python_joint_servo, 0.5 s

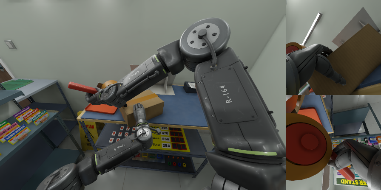R joints 136 19 -139 112 19 -33 -21, 618 -28 1113, 98 13 17, 8 54 -84, 16, tips 15 24 104, 17 53 105, 3 53 106, -10 53 102, -23 51 91. L joints 57 -10 -86 82 -29 -72 85, 531 -239 944, 73 -24 -64, -61 19 -77, 81, tips 13 11 103, 18 -87 104, 3 -89 105, -11 -90 102, -24 -88 86. Torso joints 676. Base. Head -28 33. Camera 132 -42 1367, 74 -39 -55, -47 -88 0
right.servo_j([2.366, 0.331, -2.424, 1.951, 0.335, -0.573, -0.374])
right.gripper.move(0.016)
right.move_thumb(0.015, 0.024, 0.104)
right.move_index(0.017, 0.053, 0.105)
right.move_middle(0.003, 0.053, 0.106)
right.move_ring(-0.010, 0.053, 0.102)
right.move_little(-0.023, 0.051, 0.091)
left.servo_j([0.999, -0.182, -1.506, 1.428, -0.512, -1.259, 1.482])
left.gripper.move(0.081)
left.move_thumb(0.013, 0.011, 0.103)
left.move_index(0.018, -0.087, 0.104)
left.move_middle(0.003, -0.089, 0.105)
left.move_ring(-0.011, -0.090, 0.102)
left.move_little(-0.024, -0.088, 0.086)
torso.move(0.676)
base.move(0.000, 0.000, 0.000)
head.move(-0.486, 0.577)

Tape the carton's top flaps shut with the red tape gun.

right.servo_j([2.375, 0.233, -2.451, 1.919, 0.444, -0.581, -0.484])
right.gripper.move(0.002)
right.move_thumb(0.018, 0.059, 0.085)
right.move_index(0.017, 0.038, 0.100)
right.move_middle(0.003, 0.047, 0.103)
right.move_ring(-0.010, 0.049, 0.100)
right.move_little(-0.021, 0.046, 0.090)
left.servo_j([0.998, -0.181, -1.506, 1.428, -0.506, -1.258, 1.479])
left.gripper.move(0.071)
left.move_thumb(0.013, 0.011, 0.104)
left.move_index(0.018, -0.075, 0.108)
left.move_middle(0.002, -0.085, 0.106)
left.move_ring(-0.010, -0.090, 0.102)
head.move(-0.484, 0.580)
